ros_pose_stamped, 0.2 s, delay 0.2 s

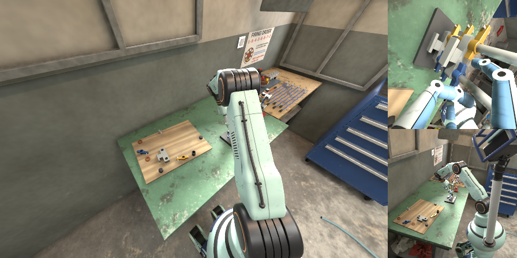R 356 -383 143, -53 -21 -82, -84 1 54, 70, tips 0 29 103, 46 22 148, -45 20 148. Base. Head -37 47. Camera 38 162 709, 55 -42 -73, -61 -80 0
pose: {position: {x: 0.3559, y: -0.3826, z: 0.1427}, orientation: {x: 0.693, y: -0.655, z: -0.125, w: 0.272}}
gripper: {position: 0.0701}
thumb: {thumb_x: 0.0000, thumb_y: 0.0285, thumb_z: 0.1026}
index: {index_x: 0.0463, index_y: 0.0224, index_z: 0.1477}
middle: {middle_x: -0.0450, middle_y: 0.0198, middle_z: 0.1476}
base: {forward: 0.0000, left: 0.0000, turn_left: 0.000}
head: {pan: -0.652, tilt: 0.815}

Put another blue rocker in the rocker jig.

pose: {position: {x: 0.3568, y: -0.3853, z: 0.1417}, orientation: {x: 0.655, y: -0.694, z: -0.140, w: 0.264}}
gripper: {position: 0.0678}
thumb: {thumb_x: 0.0000, thumb_y: 0.0284, thumb_z: 0.1020}
index: {index_x: 0.0465, index_y: 0.0227, index_z: 0.1477}
middle: {middle_x: -0.0413, middle_y: 0.0193, middle_z: 0.1477}
